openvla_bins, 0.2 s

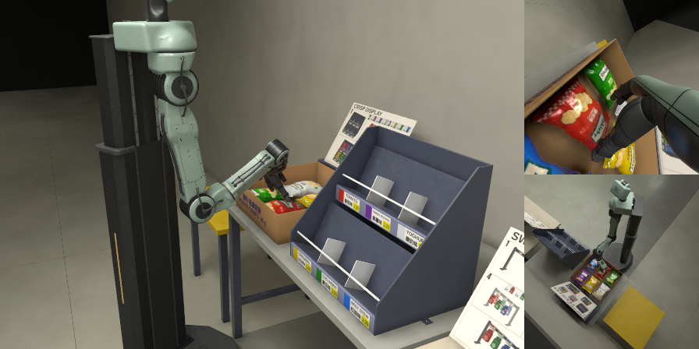R 73 71 1916, 38 79 48, -41 -32 85, 109, tips 20 -8 149, 30 120 150, 8 121 150, -13 49 80. Base. Camera 1562, -1 -94 -33

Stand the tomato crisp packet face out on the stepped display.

130 140 136 126 124 126 242 128 128 128 128 128 128 128 128 128 128 128 128 128 128 128
